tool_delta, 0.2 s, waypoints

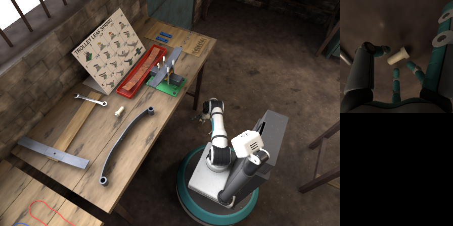R 312 1898 1113, -4 100 2, 31 0 95, 55, tips 0 -36 146, 112 -37 129, 21 29 146, -21 29 147, -112 -36 129. Base. Camera 1923, 0 85 53, 100 0 0

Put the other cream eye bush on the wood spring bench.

R500500507501500499500t500500500i499500500m500500500r499501500l500500500 B500500500
